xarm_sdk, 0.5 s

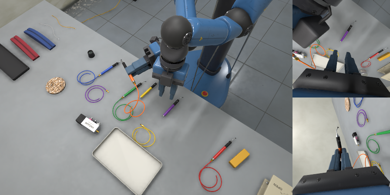R 618 79 961, 94 -25 -22, -20 12 -97, 9. L 576 217 949, 16 12 -98, -47 88 3, 25. Camera 826 429 1518, -29 -38 -88, -76 65 -3
right.set_servo_cartesian([618.2, 78.6, 960.9, -102.8, 3.6, -105.9])
right.set_gripper_position(78)
left.set_servo_cartesian([575.8, 216.6, 948.7, 178.2, 11.1, -152.3])
left.set_gripper_position(229)

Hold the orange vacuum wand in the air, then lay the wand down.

right.set_servo_cartesian([625.4, -45.9, 968.3, -145.4, 16.3, -128.6])
right.set_gripper_position(0)
left.set_servo_cartesian([549.7, 221.9, 923.7, 180.2, 9.8, -171.2])
